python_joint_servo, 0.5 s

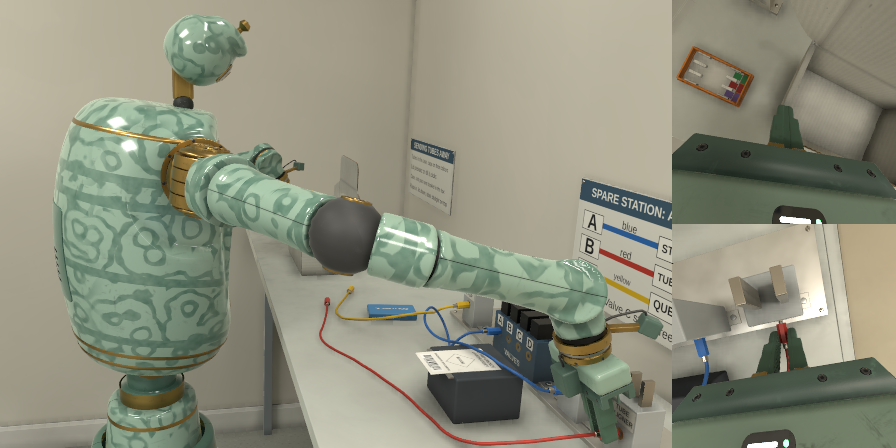R joints 90 74 -97 61 -101 65 -22, 517 -642 60, 34 -7 -94, -18 -98 1, 12. L joints 2 69 9 115 -146 87 -1, 468 471 96, 50 4 -86, 6 -100 -1, 0. Torso joints 312. Base. Camera -109 -1192 506, 37 90 -23, 93 -38 3
right.servo_j([1.571, 1.294, -1.692, 1.064, -1.771, 1.140, -0.381])
right.gripper.move(0.012)
left.servo_j([0.040, 1.205, 0.154, 1.999, -2.551, 1.518, -0.017])
left.gripper.move(0.000)
torso.move(0.312)
base.move(0.000, 0.000, 0.000)

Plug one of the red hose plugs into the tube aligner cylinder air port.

right.servo_j([1.559, 1.218, -1.679, 0.958, -1.745, 1.127, -0.414])
right.gripper.move(0.000)
left.servo_j([0.073, 1.205, 0.113, 1.984, -2.554, 1.516, -0.016])
base.move(0.000, 0.000, -0.001)
